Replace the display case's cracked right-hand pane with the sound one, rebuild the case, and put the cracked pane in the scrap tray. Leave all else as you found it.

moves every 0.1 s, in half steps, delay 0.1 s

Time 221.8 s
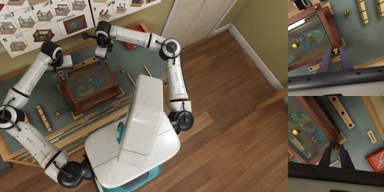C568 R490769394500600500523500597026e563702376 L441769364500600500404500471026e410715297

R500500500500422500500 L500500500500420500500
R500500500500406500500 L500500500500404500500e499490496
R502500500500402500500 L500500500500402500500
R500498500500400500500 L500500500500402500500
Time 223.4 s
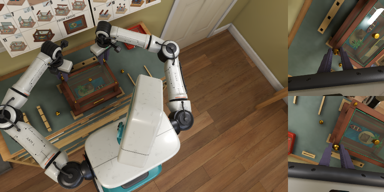C568 R490769394500600500431500427026e563708378 L441769364500600500597500477026e410712296

R500502500500500500474 L500500500500500500474
hold
R500500500
hold
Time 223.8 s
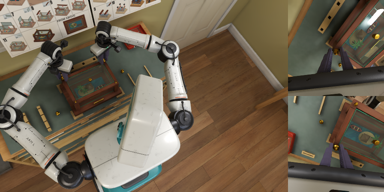C568 R490769394500600500431500427019e563708378 L441769364500600500597500477019e410712296

hold
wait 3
R500500500500542500500 L500502500500542500500
R500500500500584500500 L500502500500584500500
R500500500500598500500 L500502500500598500500
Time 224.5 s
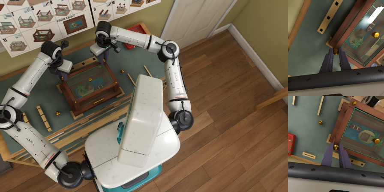C568 R490769394500600500423500436019e563708378 L441769364500600500594500465019e410712296

R500500500500598500500e498486498 L500500500500598500500e500496500
R500500500500598500500 L500500500500598500500
R500500500500598500500 L500502500500598500500
R500500500500600500500 L500502500500598502500
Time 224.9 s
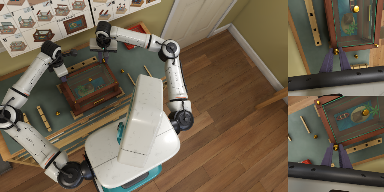C568 R490769394500600500401500514019e563705377 L441769364501600500537500407019e410713296

R500500500500600500500 L498502500500600502500
R500500500500598498500 L498502500500600500500
R500500500500598498500 L498502500500598500500
R500500500500598500500e501484496 L498502500500598500500
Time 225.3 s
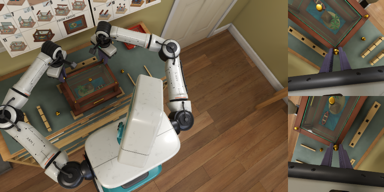C568 R490769394500600500437500578019e563704377 L441769364500600500463500407019e410714296

R502500500500598500500 L500502502502598500500
R502500500500600500500 L500502502502598502500
R500500500500592498510 L500502502500592502510
R500500500498558498507 L500500500500558500507
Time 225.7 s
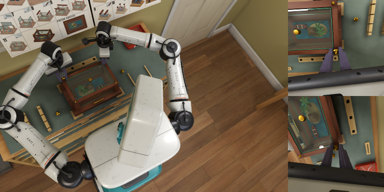C568 R490770394499600500507500600019e563702376 L441769364500600500410500456019e410714297

L500500500500522500500
hold
hold
hold
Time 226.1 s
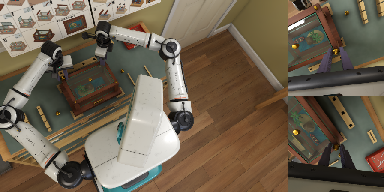C568 R490769394500600499523501597026e563701376 L441769364500600500404500472026e410715297

R500500500500494500500 L500500500500492500500
R500500500500458500500 L500500500500458500500
R500500500500420500500 L500500500500422500500
R500500500500406502500 L500500500500404500500
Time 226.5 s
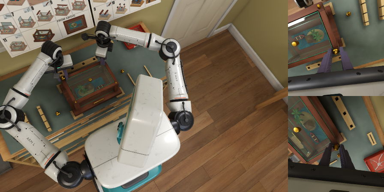C568 R490769394500600499502501600026e563703376 L441769364500600500412500452026e410714297

R500500500500402502500 L500500500500400500500e499492496
R500500500500400500500 L500500500500402500500
R500500500500402500500 L500500500500402500500
R500500500500402500500 L500500500500402500500
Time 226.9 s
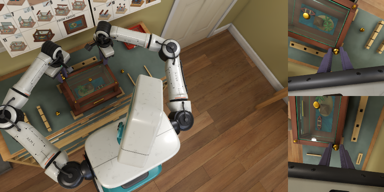C568 R490769394500600499441500581026e563704377 L441770364500600500459500409026e410713296

R502500500500402500500e502500500 L500500500500402500500
R500500500500402500500 L500500500500400500500
R498500500500400500500 L500500500502400500500
R498500500500400500500 L500500500500402500500
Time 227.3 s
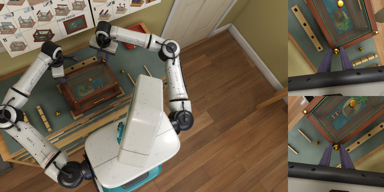C568 R490769394500600500401500510026e563706377 L441770364500600500541500409026e410713296

R500500500500402500500 L500500500500402500500
R502500500500402500500 L500500500500402500500
R502500500500408500500 L500500500500408500500
R500500500500442500500 L500500500500442500500
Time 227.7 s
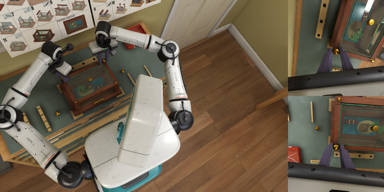C568 R490769394500600500415500447026e563707378 L441769364500600500588500452026e410712296

L500500500500480500500
R500500500500498500500
R500500500500500500475 L500500500500500500474
hold
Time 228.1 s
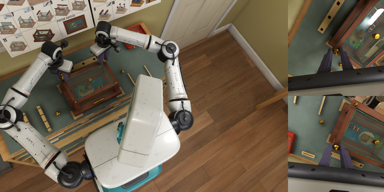C568 R490769394500600500431500427026e563708378 L441769364500600500597500477026e410712296

hold
hold
R500500500500508500500 L500500500500508500500
R500500500500542500500 L500500500500542500500
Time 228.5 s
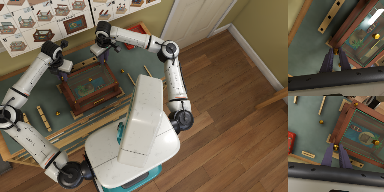C568 R490769394500600500431500428019e563708378 L441769364500600500597500476019e410712296

R500500500500578500500 L500500500500578500500
R500500500500596500500e500488498 L500500500500596500500e500498500
R500500500500598500500 L500500500500598500500
R500500500500598500500 L500500500500598500500
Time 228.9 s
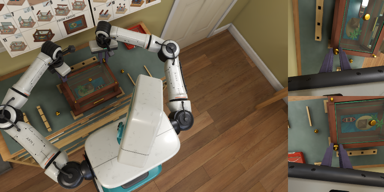C568 R490769394500600499403500478019e563707378 L441769364500600500568500427019e410712296

R500500500500598500500 L500500500500598500500
R500500500500600500500 L500500500500600500500
R500500500500600498500 L500500500500600500500
R500500500500598498500 L500500500500598500500
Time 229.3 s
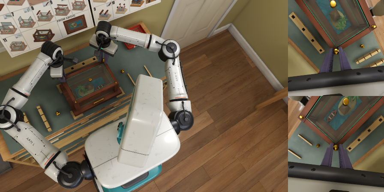C568 R490769394500600499413500550019e563706377 L441769364500600500500500400019e410713296

R502500500500598498500e501486496 L500500500500598500500
R502500500500600500500 L500500500500598500500
R502500500500600498500 L500500500502600500500
R500500500500598498500 L500500500502600500500
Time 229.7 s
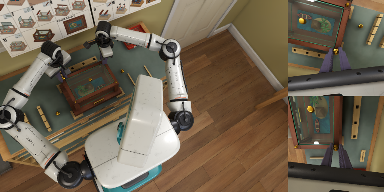C568 R490769394500600499480501598019e563703377 L441770364500600500425500433019e410714296

R500500500500592498510 L500500502500592500510
R502500500500558500508 L500500502500556502507
L500500502502520502500
hold
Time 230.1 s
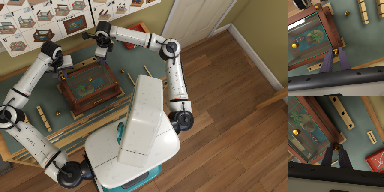C568 R490769394499600500523501597025e563702376 L441770364500600500404500471019e410715297

hold
hold
L500500500
hold
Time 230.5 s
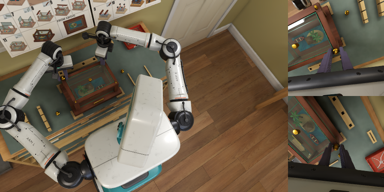C568 R490769394500600500523501597027e564702376 L441770364500600500404500472026e410715297

R500500500500494500500 L500500500500494500500
R498500500500458500500 L500500500500458500500
R500500500500422500500 L500500500500422500500e499492496
R500500500500406500500 L500500500500404498500
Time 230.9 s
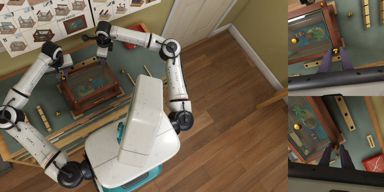C568 R490770394500600499502501600027e563702376 L441770364499600500412500452026e410715296

R500500500500402500500 L500500500500402498500
R500502500500400500500e502502500 L500502500498402500500
R500500500500400500500 L500500500498400500500
R500498500500402500500 L500500500500400500500
